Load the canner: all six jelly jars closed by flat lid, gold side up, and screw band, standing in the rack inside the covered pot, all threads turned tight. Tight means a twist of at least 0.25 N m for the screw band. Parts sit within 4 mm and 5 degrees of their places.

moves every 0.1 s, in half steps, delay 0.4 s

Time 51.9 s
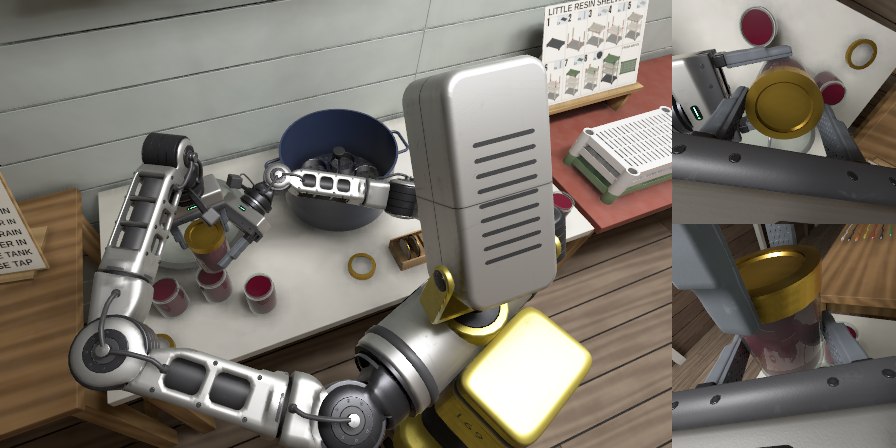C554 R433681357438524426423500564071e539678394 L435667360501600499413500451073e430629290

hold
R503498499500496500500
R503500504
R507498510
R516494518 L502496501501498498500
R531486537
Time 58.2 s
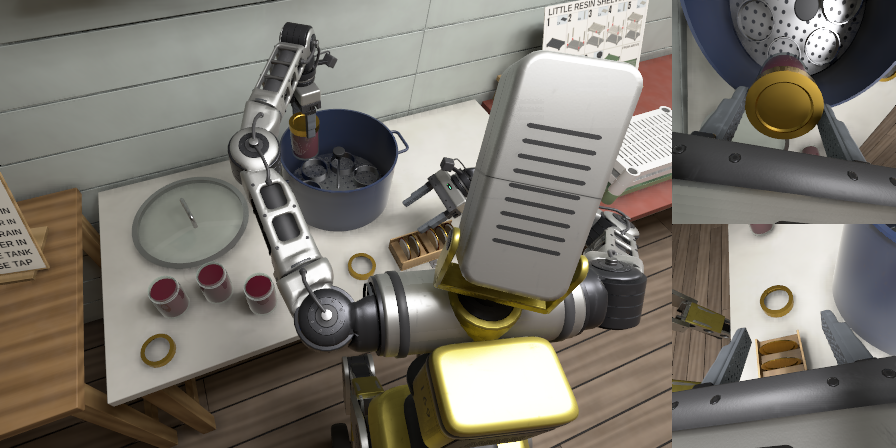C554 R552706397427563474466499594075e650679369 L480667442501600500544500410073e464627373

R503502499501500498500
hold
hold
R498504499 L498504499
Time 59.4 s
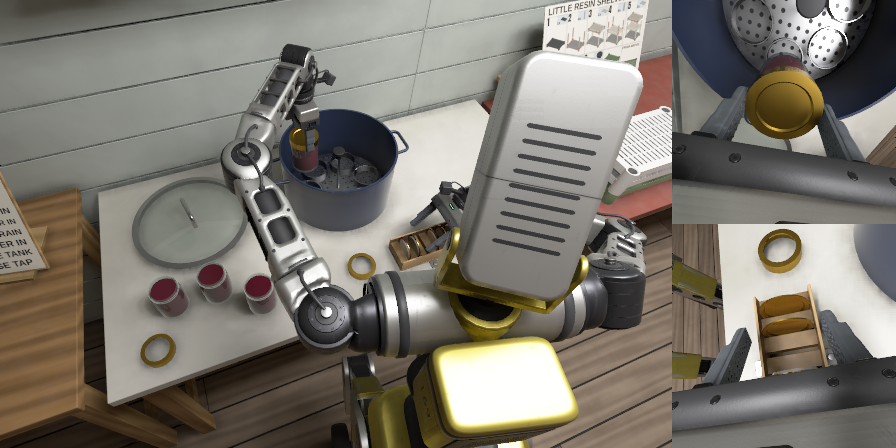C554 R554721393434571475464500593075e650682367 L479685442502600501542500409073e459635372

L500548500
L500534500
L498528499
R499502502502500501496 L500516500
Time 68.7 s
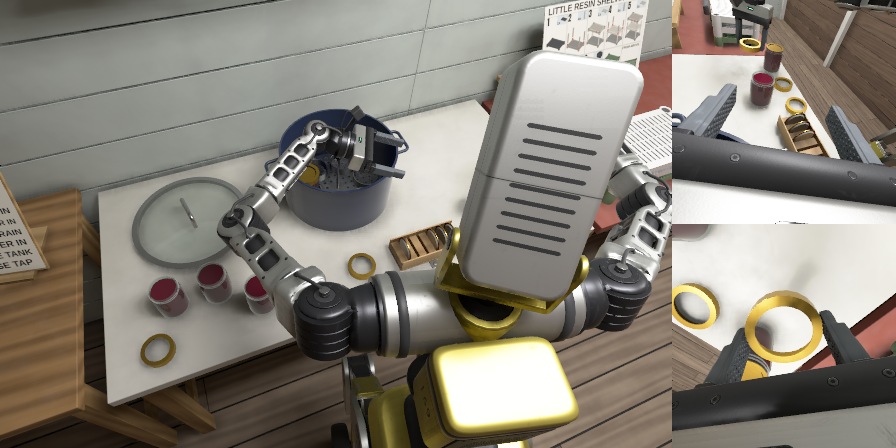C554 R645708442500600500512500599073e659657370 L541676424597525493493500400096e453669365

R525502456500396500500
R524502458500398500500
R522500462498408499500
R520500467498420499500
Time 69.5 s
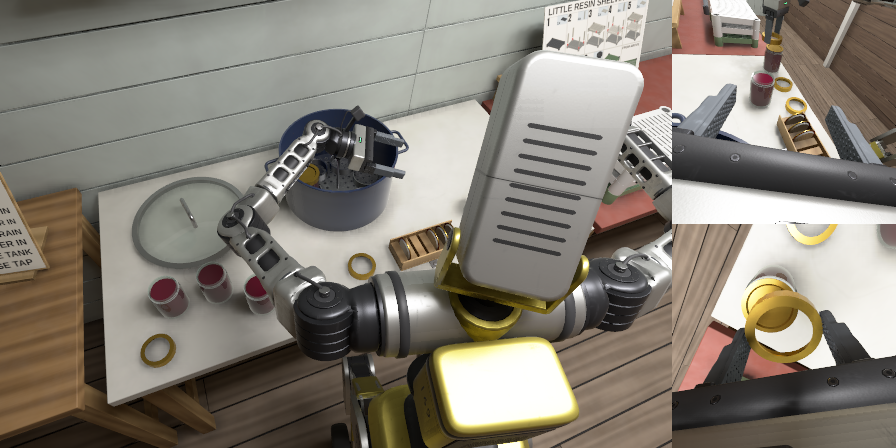C554 R655705424500600500403500523073e671653353 L541676424597525493493500400096e453669365

hold
hold
R500506500
R498516499
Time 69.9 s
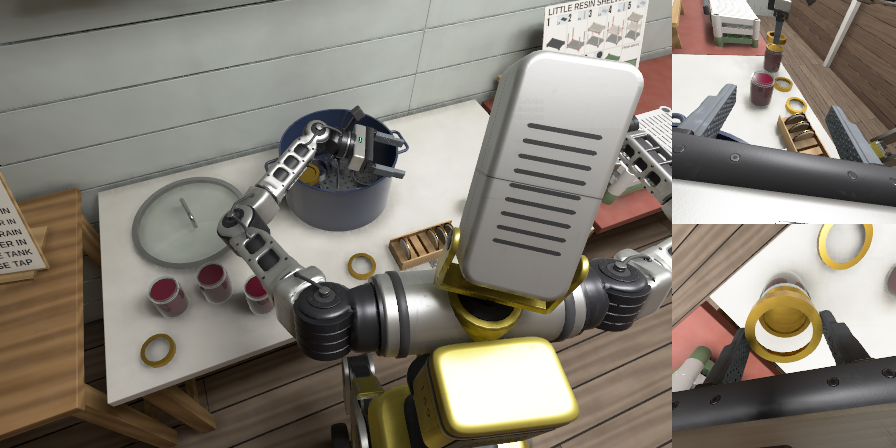C554 R656705422500600500400500503073e672653352 L541676424597525493493500400096e453669365

R498532499
R498542499
R498536499
R500522500
R500508500
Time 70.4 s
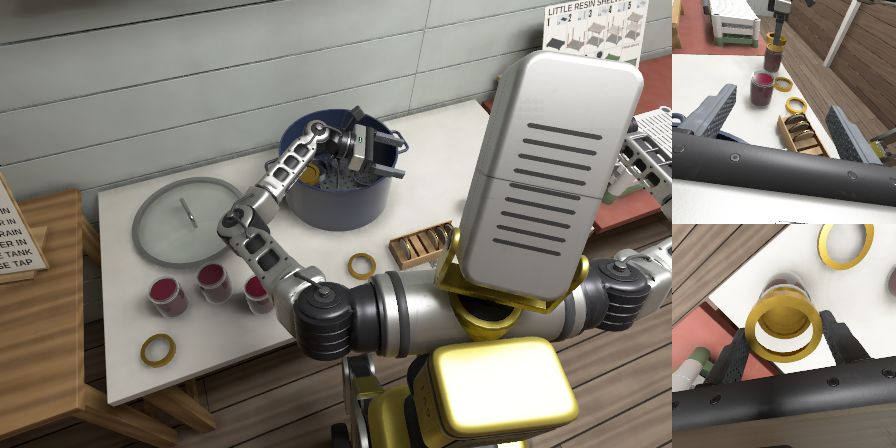C554 R656707422500600500400500503073e672653352 L541676424597525493493500400096e453669365

hold
hold
R500504500500508500500
R500504500500520500500
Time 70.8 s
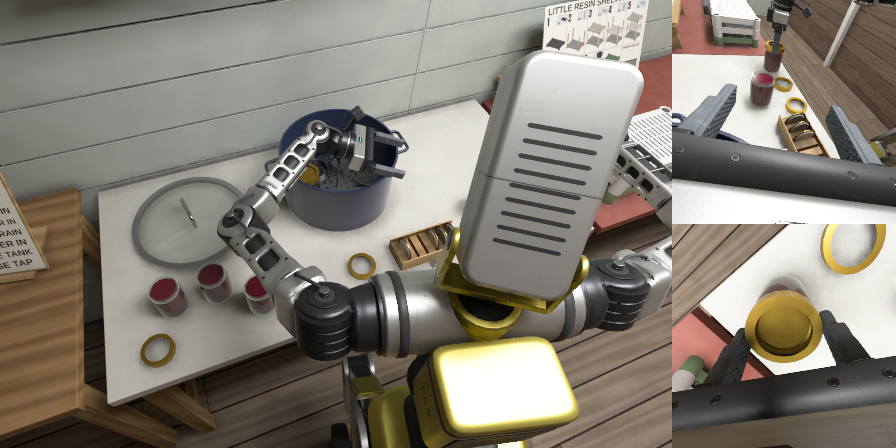C554 R656714422500600500400500503073e672655352 L541676423597525493493500400096e453669364

R500504500500546500500
R501504498500572500500
R501504498500592500500
R501504498499604502500
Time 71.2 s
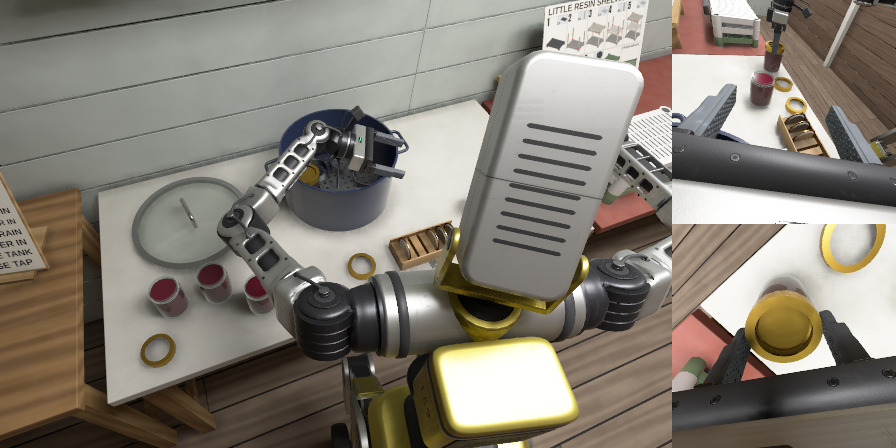C554 R656714422500600500400500510073e672655352 L541676423597525493493500400096e453669365

R500504500499608502500
R500504500499608502500
R501504498499608502500
R501504498499610502500
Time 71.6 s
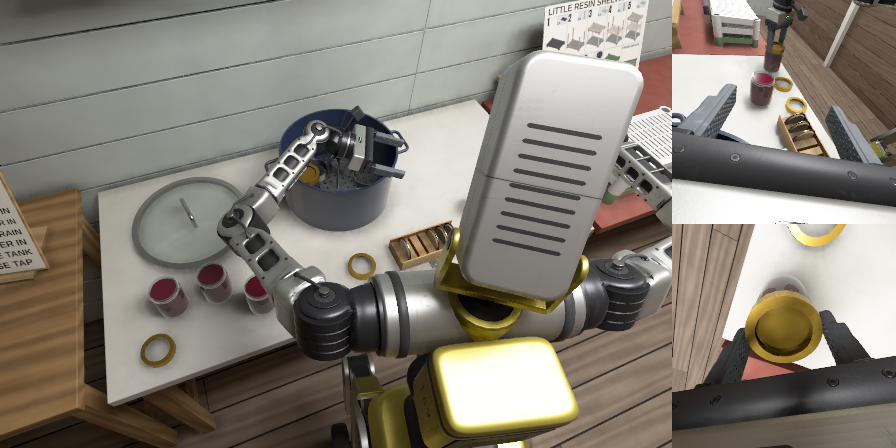C554 R656714422500600500426500568073e672655352 L541676424597525493493500400096e453669365

R501504498500610500500
R501504498500608500500e502498496
R500504500500608500500
R500504500500608500500
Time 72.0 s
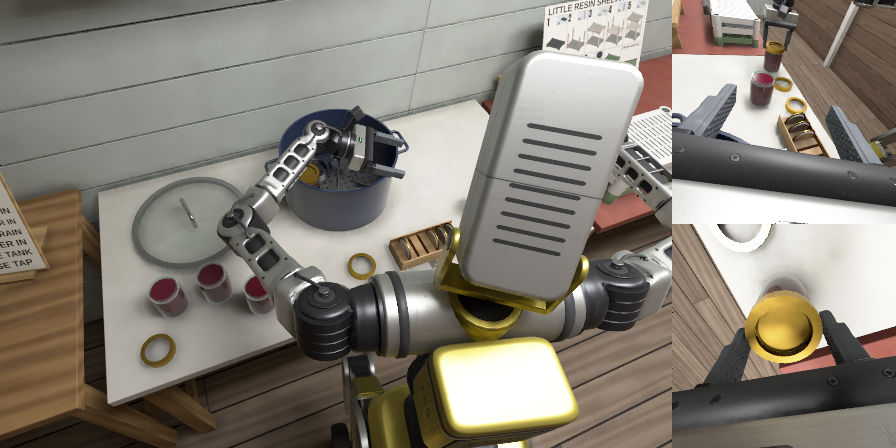C554 R656714422500600500498500600073e672656352 L541676423597525493493500400096e453669365

R498504499500608500500
R498504499499610502500
R498504499499610502500
R498504499500608500500
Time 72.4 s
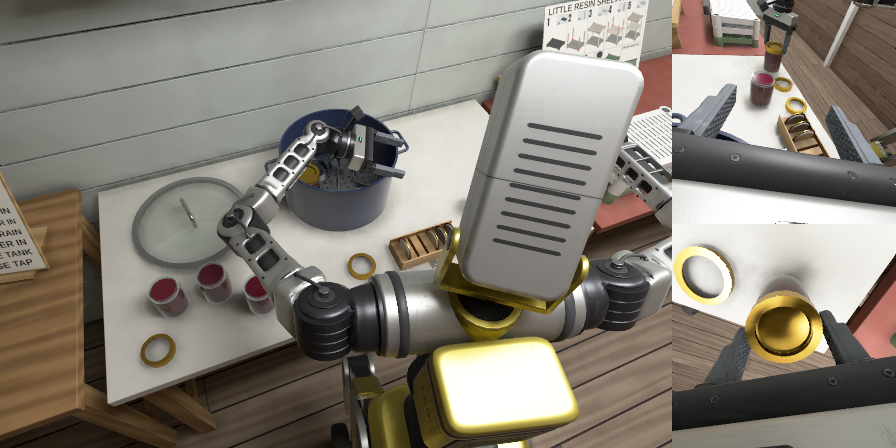C554 R656714422500600500564500577073e672656351 L541676423597525493493500400096e453669365

R498504499499608502500e502496496
R498504499499608502500
R498502499500608500500
R500502500501608503500
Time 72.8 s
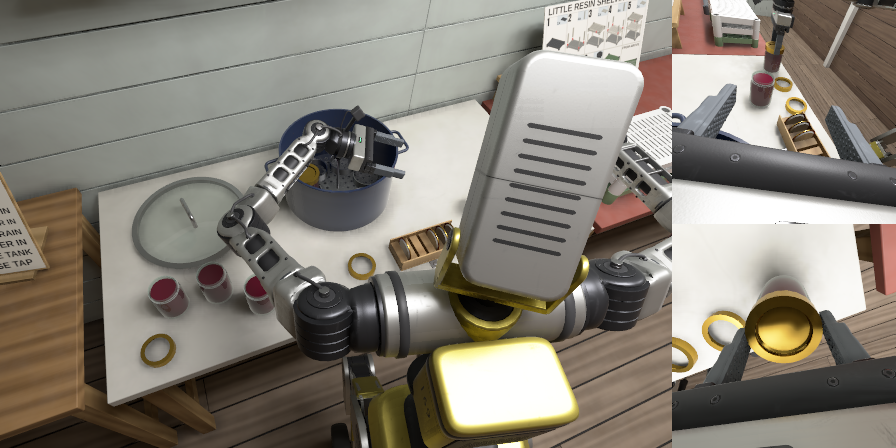C554 R656714422501600500600499507073e672657351 L541676423597525493493500400096e453669365

R500502500501608503500
R500502500500608500500
R497502501500608500500
R500502500501608503500
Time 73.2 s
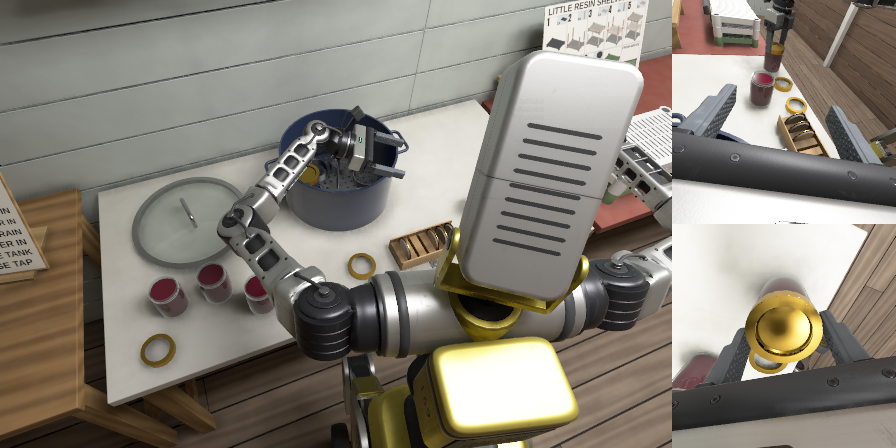C554 R656714422501600500574499433073e672656352 L541676424597525493493500400096e453669365

R500502500501606503500
R499502502500606500500
R499502502500598500500
R500502500500584500500
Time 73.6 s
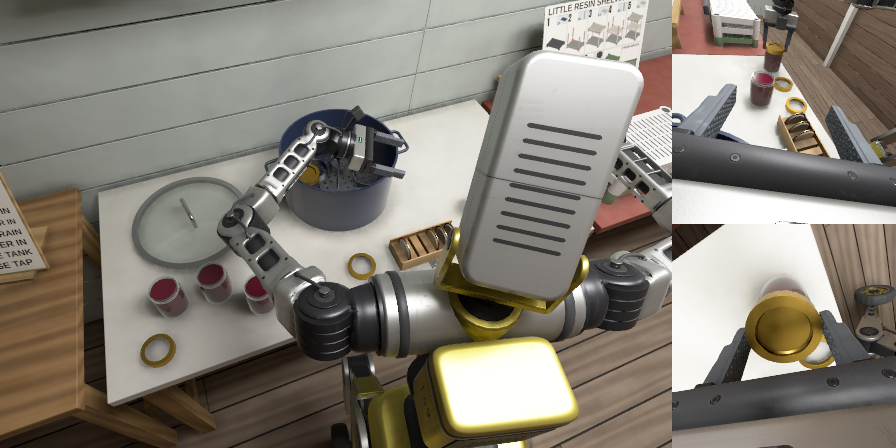C554 R656715422500600500491500400073e671657352 L541676424597525493493500400096e453669365

R500502500502558501500
R499502502500532500500
R499502502500512500500
hold
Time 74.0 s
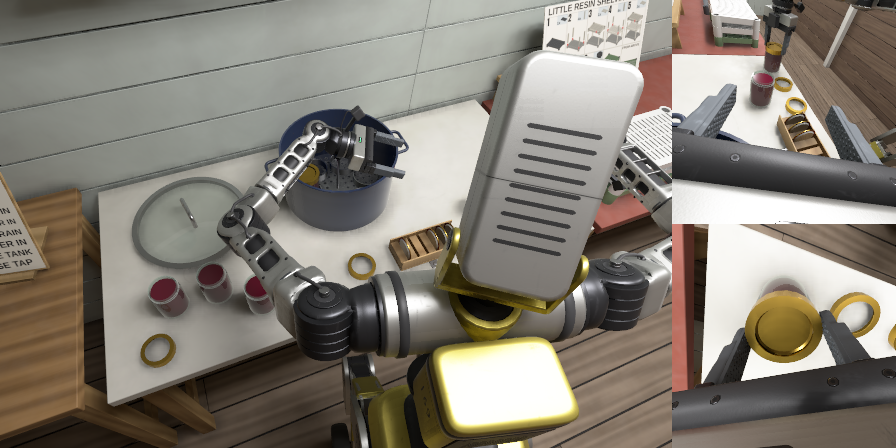C554 R656715422500600499433500426073e671658352 L541676423597525493493500400096e453669365

hold
R500492500 L499500506500492500500
R500478500 L499498513500480500500
R499442502 L497496521501468498500
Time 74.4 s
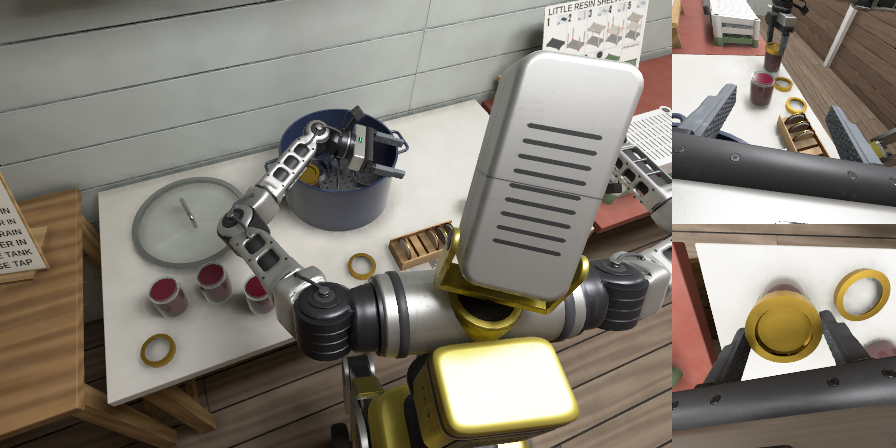C554 R656715422500600499418499442073e671658352 L541676423597525493493500400096e453669365

R495410502502494501500e502474505 L495496524499464497500
R478390501502476501500e499470513 L494498517498474499500
R459384503500452500500e489472528 L497500507500488500500
R438382506501428498500
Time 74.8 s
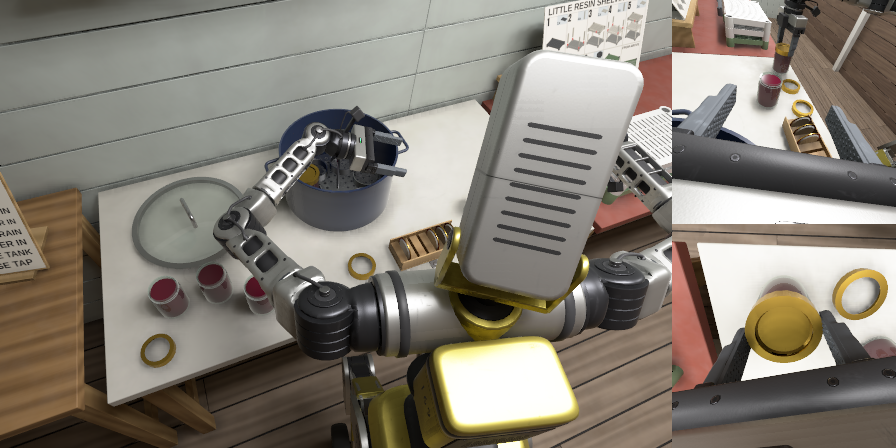C554 R656712422500600499418499442073e671658352 L541676426597525503503500400096e451669363

R421384507500410500500e473462549
R413394508502402501500e469444547 Le500496500
R413412508502402501500e470432541 Le500498500
R414444509500402500500e470434532
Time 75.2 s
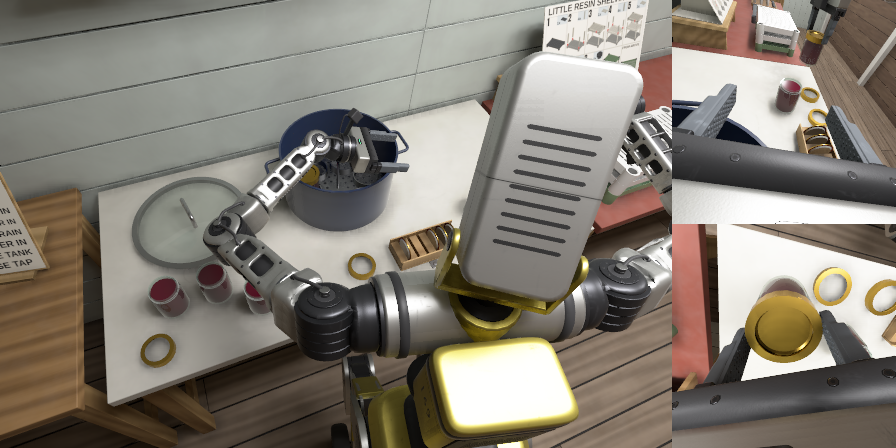C554 R647686423500600499442500418073e669651357 L540676429595524518518500402096e447669360

R414470509502400501500e469444528
R414488509502400501500e466462530
R414494509502402501500e461480537 L500498500
R414496509500402500500e459490536
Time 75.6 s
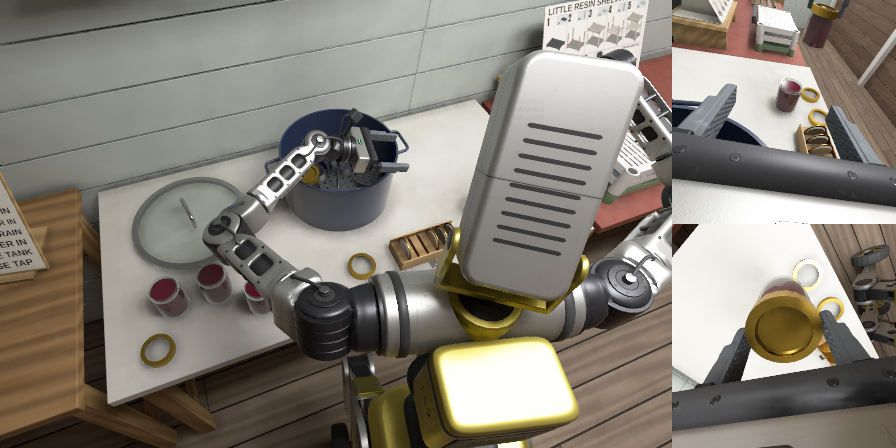C554 R631668424500600500504500400073e664641365 L540675429595524518518500402096e447669360

R414496509501400498500e454494538
R414496509503400499500e451482534
R413498508502400501500e451478530
R415496507500402500500
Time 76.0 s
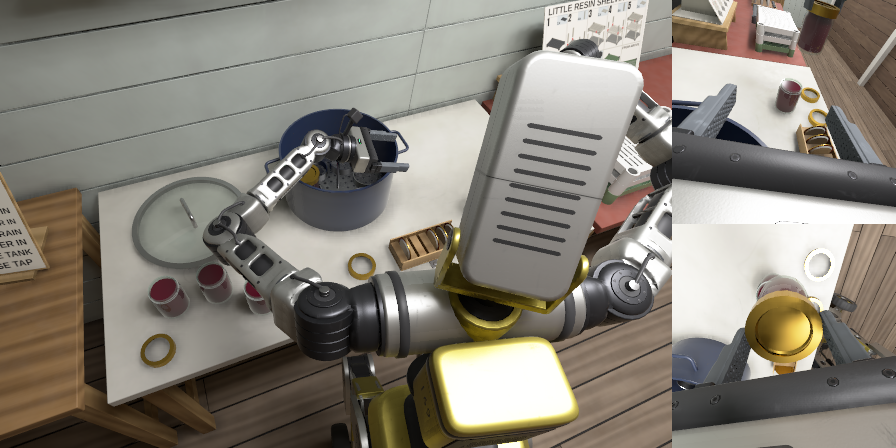C554 R612666426500600500571500430073e657633372 L540675429595524518518500402096e447669360

R414496509500402500500
R414498509500400500500
R414498509502400501500
R414496509502400501500 L503500499
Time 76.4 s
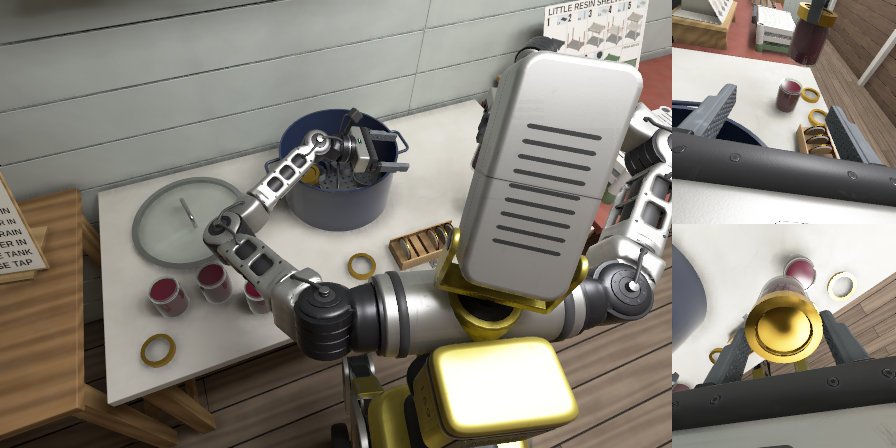C554 R593666428500600500600500499073e646630380 L540675429595524518518500402096e447669360

R417496508503404499500 L511502501
R427498506501414498500 L537510506
R440498505500430500500 L563516512
R463498503500456500500 L581520516
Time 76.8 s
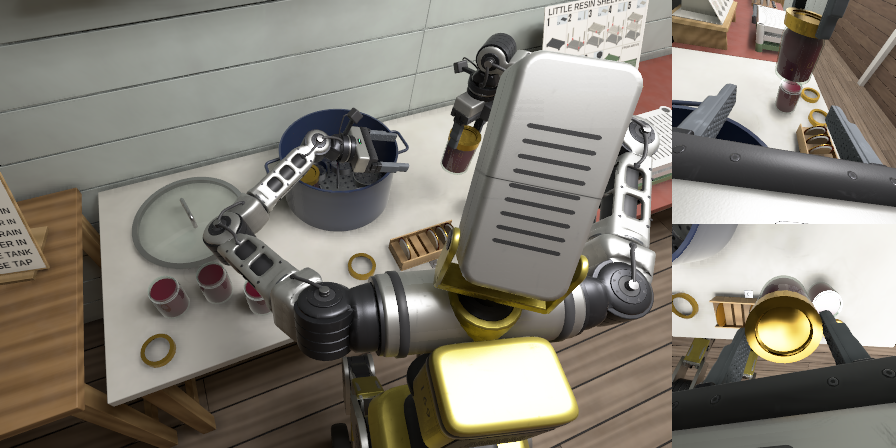C554 R572666431500600500567500574073e628629388 L540675429595524518518500402096e447669360

R484496501502480501500 L583520517
R496496500 L561514511
R500496500500498500500 L533508504500498500473
L513502501
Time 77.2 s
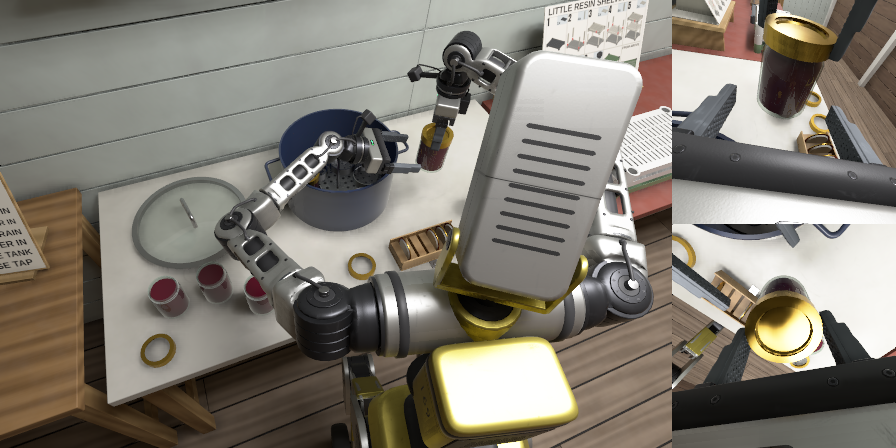C554 R559666432500600500524500597073e617629391 L550678431596524518518500402096e452670363

L504500500500500500500
L500500500500500500496
hold
L500500500500500500495
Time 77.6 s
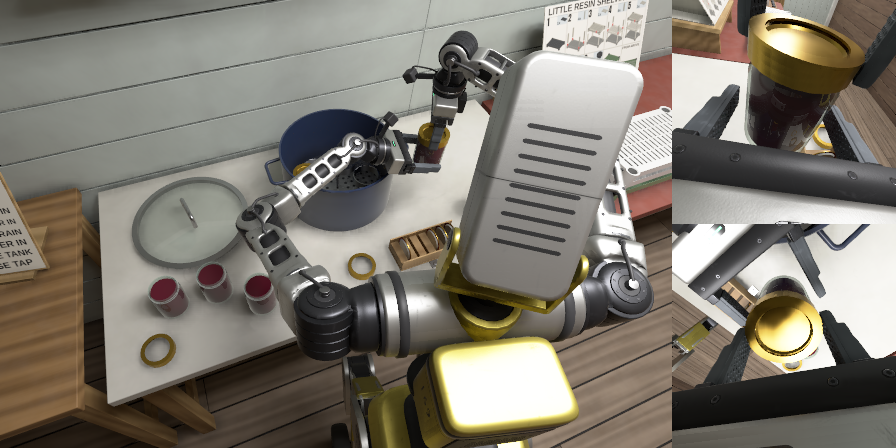C554 R558666432500600501518499598073e616629391 L561681433595524518519500402075e461672369

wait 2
R499496497499508502500
R499496497499518502500
R498498499499542502500
R498498499499568502500
R498498499499586502500
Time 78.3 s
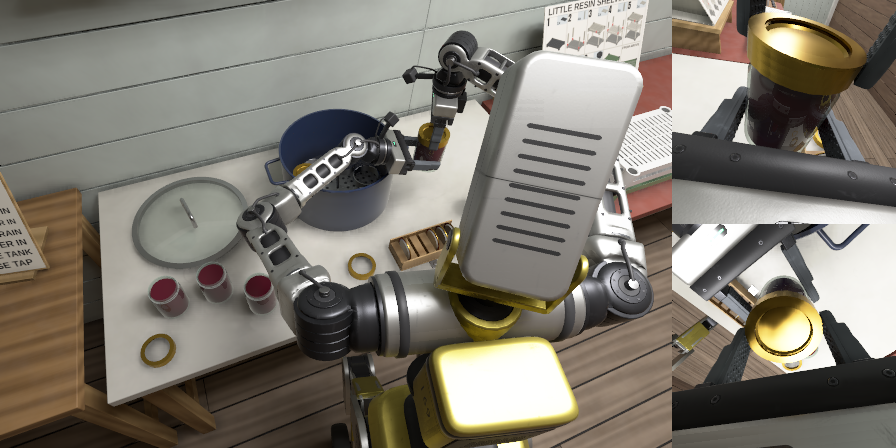C554 R559666432500600501521499598073e616629391 L562681433595524518518500402072e461672369

R499496497499596502500
R499496497499602502500
R499496497499604502500
R498498499499604502500
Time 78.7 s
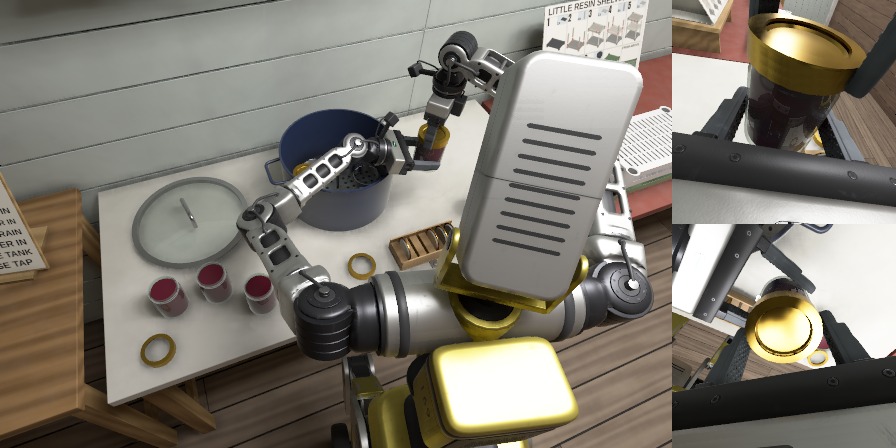C554 R558667432500600501562500578073e616629391 L562681433595524518518500402072e461672369

R498498499499602502500e502488496
R498498499499602502500
R499496497499602502500
R499496497499604502500
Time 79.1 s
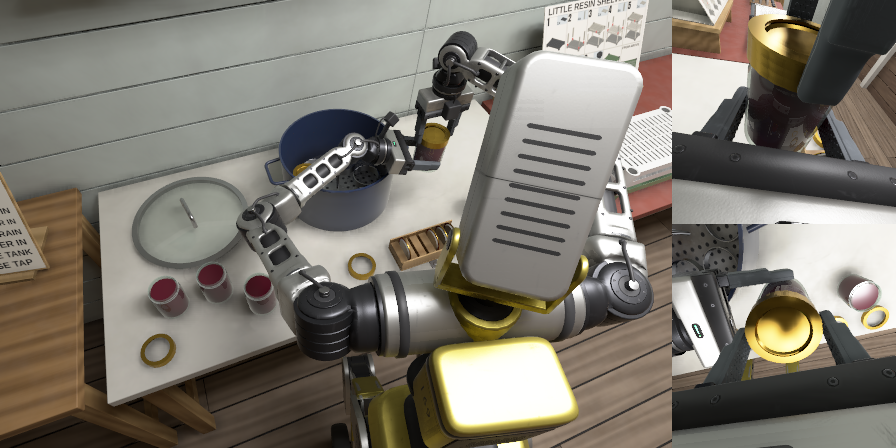C554 R558667432500600501598500522073e616628391 L562681433595524518518500402072e461672369

R498496499499602502500
R498498499499594502500
R498498499500584500500
R500496500500566500500
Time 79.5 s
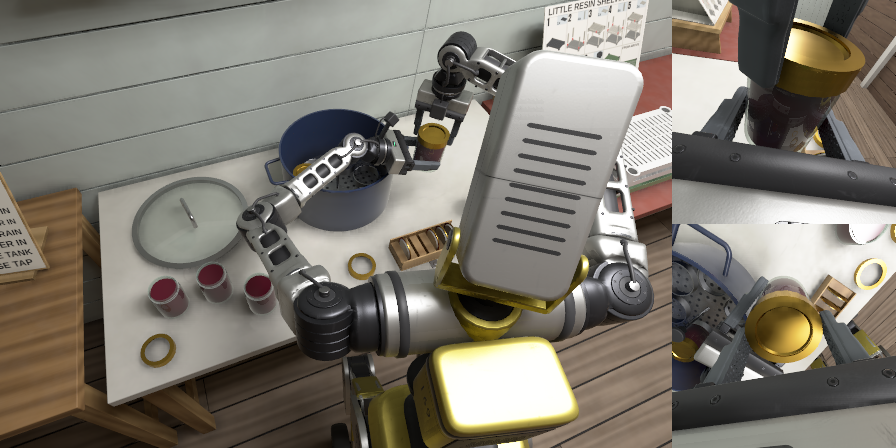C554 R558667432500600500579500439073e616626390 L562681433595524518518500402072e461672369

R502496501502550501500
R502498501502534501500
R502498501500526500500
R500498500500520500500
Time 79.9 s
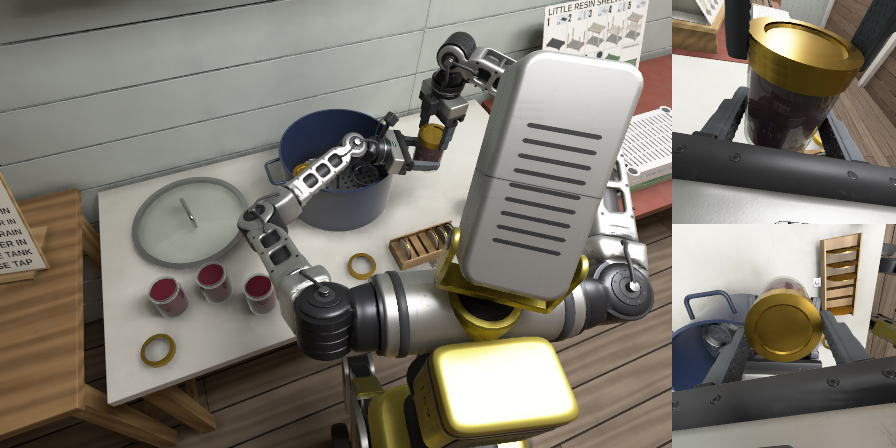C554 R558667432501600500531500405073e615625390 L562681433596524516517499401072e462672369

R500498500501516498500
R502498501503516499500
hold
hold
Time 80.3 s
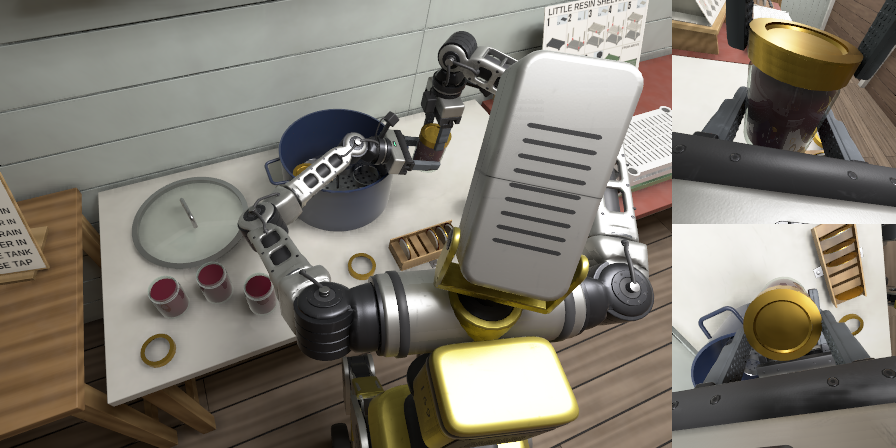C554 R558667432500600500514500401073e616625390 L562681432596524516516500401071e462672369

hold
L496498503498494499525
hold
L497500501
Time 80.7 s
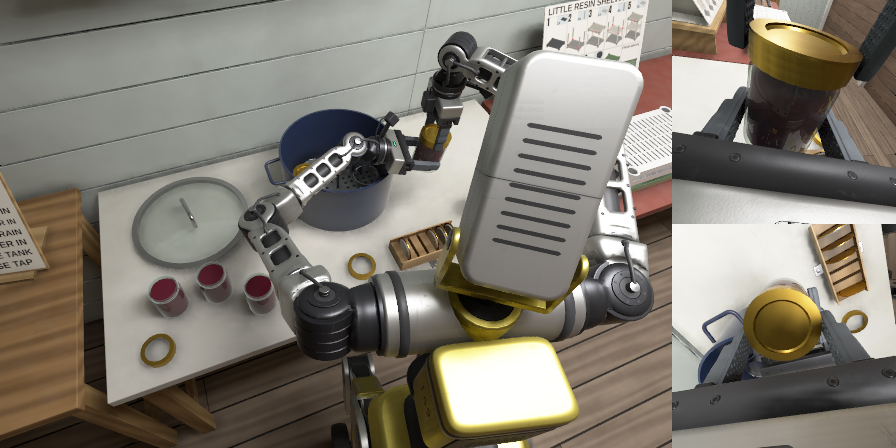C554 R558667432500600500509500400073e616624390 L562681432596524516516500401071e462672369

L498500499
R498496499500498500500 L488498497
L473494492
L449486487
L431482481499500502500
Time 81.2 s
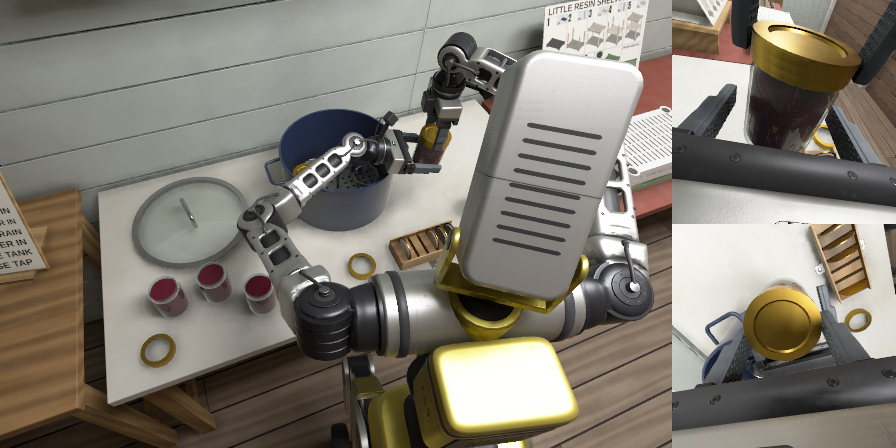C554 R558667432500600501506501400073e616624390 L561681433596523517518500402096e462672369

L434486471497500507500
R495496502 L447490453491498515500
R475496511 L467500420479496530500
R452496522498502499500 L477510388468492545492e444394474
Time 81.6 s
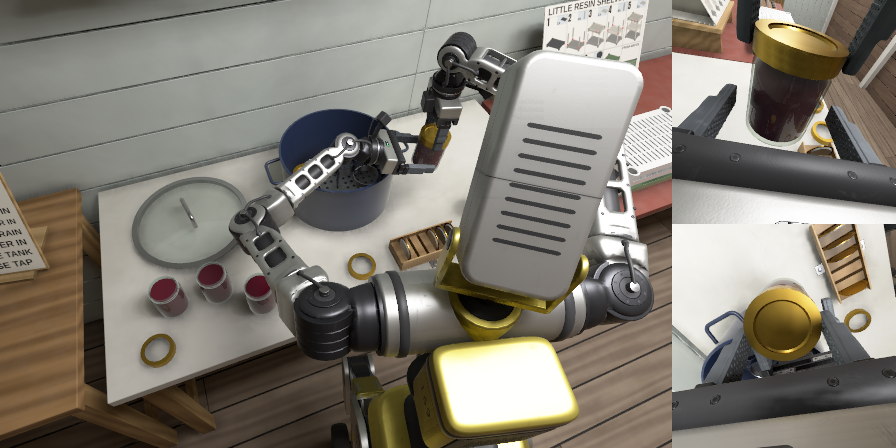C554 R558667432500600501507501400073e616624390 L555679431595524518519500402096e457671366

R438496529498504499500 L480526373463486556500
R437498530500504500500 L479544375462482562500
R459498521502504501500 L478572395463478565500
R483498508 L478596419465474565500
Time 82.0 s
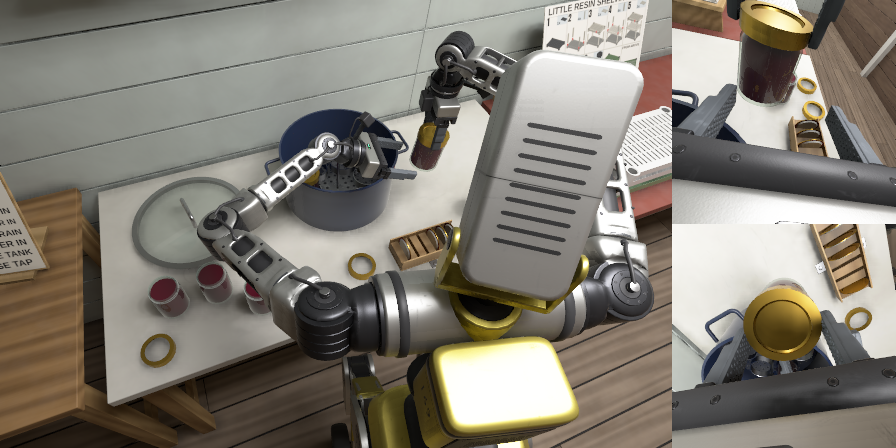C554 R556667433500600501507501400073e613624390 L544677420591537517521494402096e444662359

R498496504 L481608447469472567500
L482610467473472567500
L483602483479472563500
L486586491485474555500e602498561
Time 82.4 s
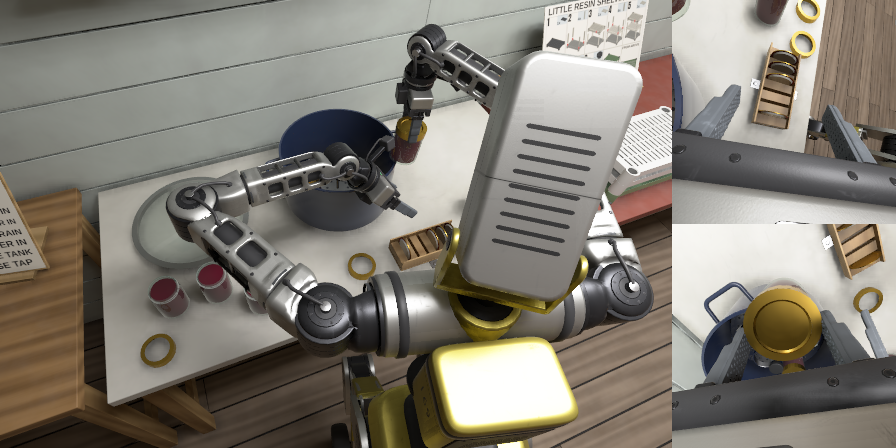C554 R544667439500600500504500400073e595625390 L538690393559580511543481412088e441639359

L491558496492482536500
L496530498495490520500
L498510499
hold
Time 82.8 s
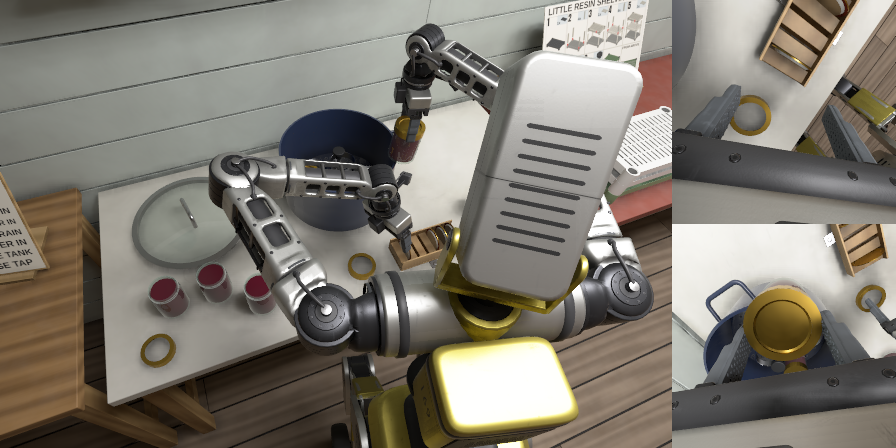C554 R544667439500600500504500400073e595625390 L534713386513599502567492426088e462637374

L500500500
hold
B500500502
B500500512
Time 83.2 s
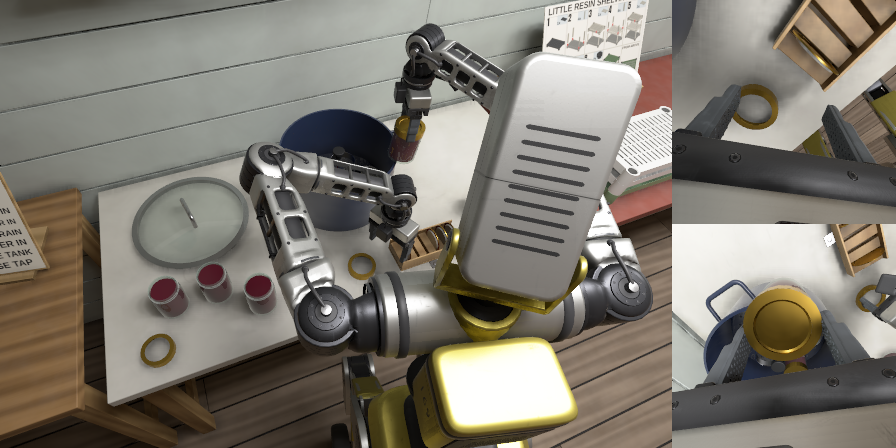C554 R544667439500600500504500400073e595625390 L533719386500600499573500431088e467638376

B500500528
R496496498 L498500499 B500500544
B500500551
R496496498 B500500546
B500500532
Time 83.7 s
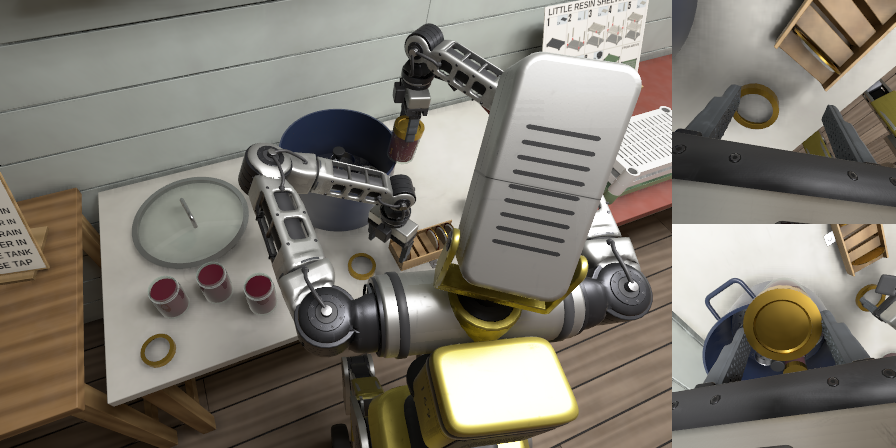C554 R542667439500600500505500400073e594625390 L532719386500600499574500432088e466638375

B500500514
R506498501
hold
hold
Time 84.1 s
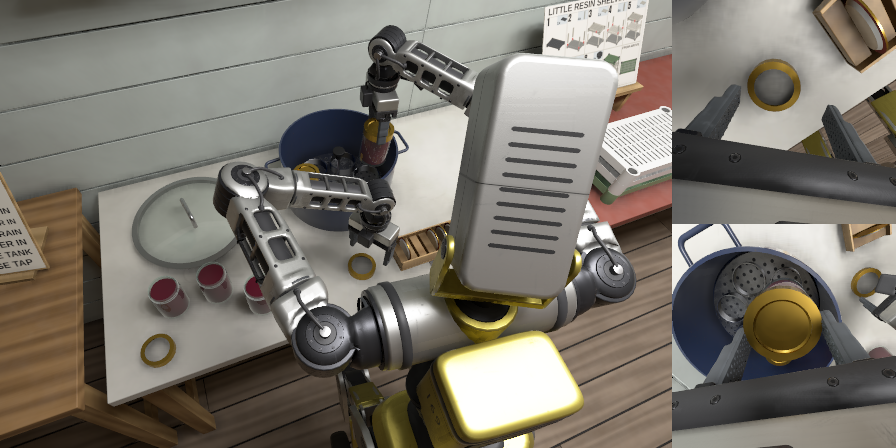C554 R522667436500600500519500402073e580625395 L521719382500600499582499443088e456638363

R498496499
hold
hold
hold
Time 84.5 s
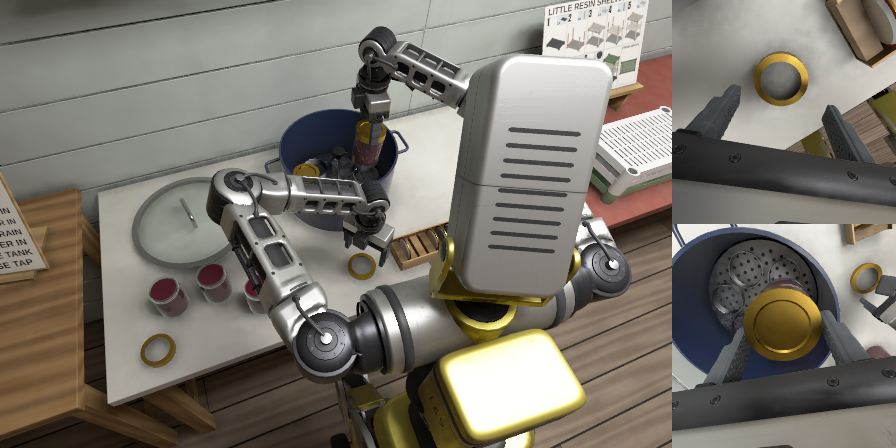C554 R520667436500600500521500402073e579625396 L519719381500600499583499445088e455638360

R500496500501506498500
R500498500502516496500
R499498497503530493500
R497498496504540491500
